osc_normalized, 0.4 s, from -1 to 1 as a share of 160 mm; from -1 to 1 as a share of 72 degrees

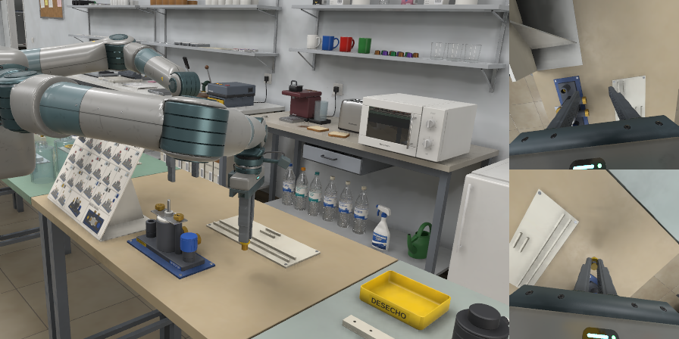R 481 -478 103, 0 0 -100, -86 -51 0, 14. L 506 -174 175, -1 0 -100, 100 0 -1, 70. Base. Camera -245 -1275 590, 66 70 -28, 74 -67 5

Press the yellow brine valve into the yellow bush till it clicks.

[-0.084, 0.528, 0.211, 0.000, 0.000, 0.000, 0.88, 0.349, 0.438, -0.154, 0.000, 0.000, 0.000, -0.10, 0.000, 0.000, 0.000]
